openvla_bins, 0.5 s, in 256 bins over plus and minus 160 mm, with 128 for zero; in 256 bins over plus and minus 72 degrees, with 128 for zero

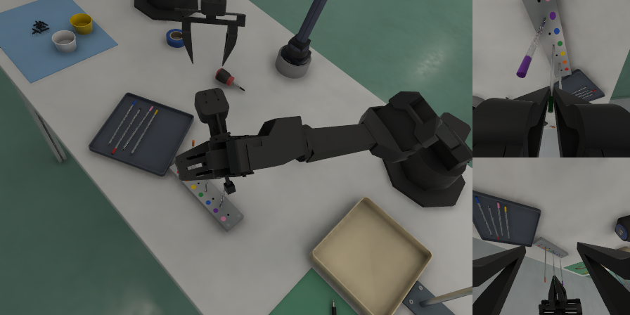R -64 -222 780, -8 90 42, 99 2 15, 66. L -53 7 669, -29 5 96, -92 25 -29, 4. Camera 713, 14 -53 -84

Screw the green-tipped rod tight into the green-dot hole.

128 128 128 128 128 128 254 130 123 118 130 121 119 72
